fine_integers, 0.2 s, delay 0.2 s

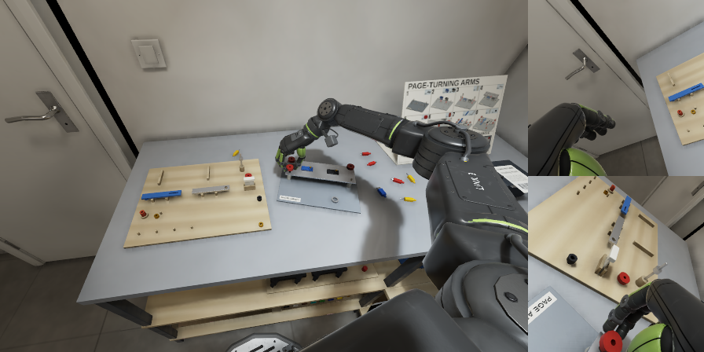R 553 -322 69, -1 0 -100, 38 93 0, 18, tips 15 29 124, 24 61 126, 6 62 125, -11 43 56, -22 41 51. L 378 273 375, 0 0 -100, -100 0 0, 96, tips 15 12 123, 21 -106 124, 4 -106 125, -13 -107 122, -28 -104 102. Base. Head -23 46. Camera 96 -32 571, 64 -27 -72, -39 -92 0
55281,-32157,6870,-6036,-30750,-37,1788,1474,2881,12404,2370,6118,12562,594,6221,12536,-1051,4255,5581,-2203,4139,5082,37782,27251,37537,22227,-22179,-7,9600,1503,1197,12309,2110,-10565,12424,399,-10619,12530,-1255,-10691,12154,-2815,-10437,10222,0,0,0,-4004,7979

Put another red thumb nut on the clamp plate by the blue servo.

55224,-32332,6545,-6062,-30848,-268,335,1552,3910,12176,2280,5636,12426,596,5694,12312,-1074,4279,5558,-2144,4096,5114,37767,27246,37544,22228,-22180,-5,9600,1500,1196,12309,2112,-10564,12424,399,-10618,12530,-1257,-10692,12154,-2816,-10437,10222,-3,3,-3,-4000,7978
